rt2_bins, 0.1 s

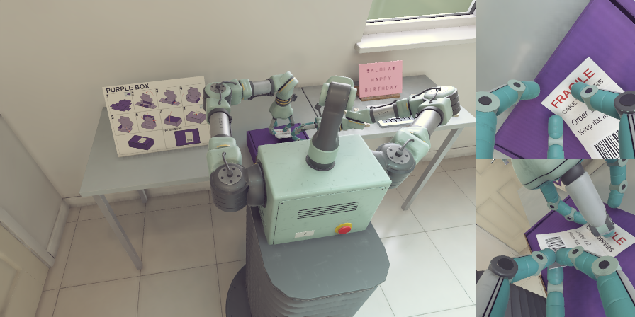R 441 -102 918, 18 93 -33, 38 -38 -84, 2, tips 0 -9 146, 8 4 146, -8 4 146. L 524 -55 891, 10 1 -99, -36 -93 -5, 40, tips 0 27 146, 24 -14 147, -25 -14 147. Base. Camera -428 261 1724, 69 -10 -72, -16 -99 -2

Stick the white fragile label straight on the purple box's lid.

0 128 128 128 128 128 128 255 128 128 128 128 128 128 128 128 128 129 129 137 128 128 128 171 128 128 128 128 128 128 128 128 128 128 128 128
